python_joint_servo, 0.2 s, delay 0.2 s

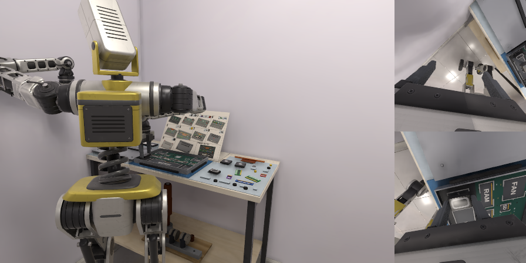R joints 82 24 -101 99 79 -79 24, 408 -62 46, 0 -3 -100, 81 -59 2, 49. L joints 131 65 -111 114 -69 98 -133, 371 290 294, 0 0 -100, 0 -100 0, 110. Torso joints 366. Base. Camera -816 -156 427, 97 -15 -20, -15 -99 3
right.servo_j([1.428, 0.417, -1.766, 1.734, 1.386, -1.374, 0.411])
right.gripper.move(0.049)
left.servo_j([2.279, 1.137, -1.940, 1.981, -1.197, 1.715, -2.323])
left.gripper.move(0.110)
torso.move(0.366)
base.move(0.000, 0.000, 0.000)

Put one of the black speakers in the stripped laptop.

right.servo_j([1.409, 0.403, -1.779, 1.714, 1.368, -1.366, 0.412])
right.gripper.move(0.039)
